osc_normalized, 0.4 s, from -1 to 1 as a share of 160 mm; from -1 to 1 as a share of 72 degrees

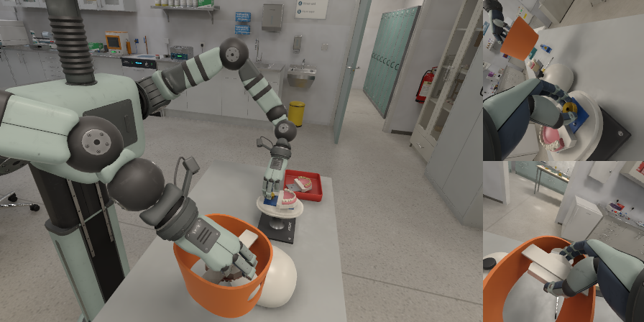R 544 -163 1101, 9 42 -91, 98 -20 0, 54, tips 12 6 104, 20 74 105, 4 71 105, -8 37 47. L 499 218 978, 1 0 -100, -5 100 0, 17, tips 12 -24 105, 20 -52 105, 6 -55 105, -8 -36 47. Base. Camera 665 -438 1448, -33 82 -47, 92 40 4

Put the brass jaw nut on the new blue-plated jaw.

[0.002, -0.001, -0.001, 0.000, 0.000, 0.000, 0.03, 0.000, 0.000, 0.000, 0.000, 0.000, 0.000, 0.000, 0.000, 0.000, 0.000, 0.000, 0.000, 0.010, 0.021, 0.000, 0.003, 0.001, -0.682, 0.95, 0.010, 0.002, -0.005, 0.000, 0.000, 0.000, 0.000, 0.000, 0.000, 0.000, 0.000, 0.000, 0.000, 0.000, 0.000]
